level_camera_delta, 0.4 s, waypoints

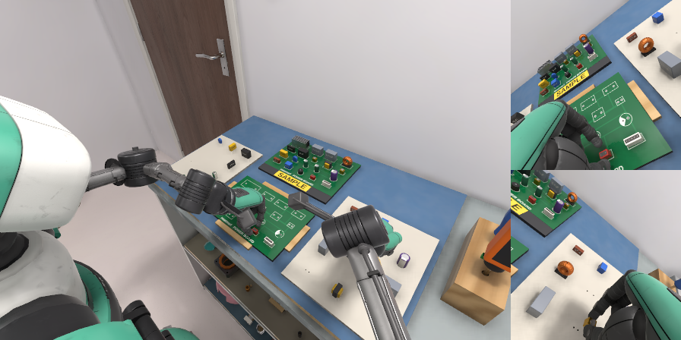R 157 476 280, 0 100 -1, 69 1 72, 0, tips 15 37 124, 16 57 126, 6 45 65, -10 40 57, -21 41 52. L -54 500 382, 2 100 -2, -64 -1 -77, 8, tips 15 -30 125, 16 -62 126, 7 -44 67, -10 -42 60, -21 -40 55. Base. Camera 551, -6 64 76, 100 10 0

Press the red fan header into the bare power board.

R500500500500500500501t501514495i502486495m500501498r500501499l500501499 L491498489500500500499t500500500i500500500m499500506r500501504l501501504 B500500500
